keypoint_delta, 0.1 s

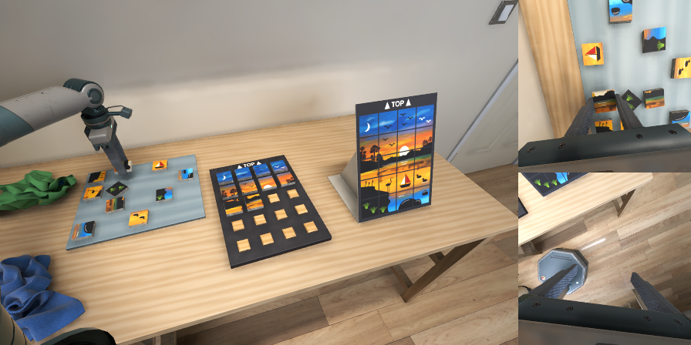R 538 338 100, 0 100 0, 96 0 -29, 128. L -465 550 603, 0 100 0, 31 1 -95, 50. Base. Head 17 44. Camera 613, 0 70 72, 100 0 0

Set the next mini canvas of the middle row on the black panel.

R500500500500500500500500500 L565490486509500509491501487 B500500500
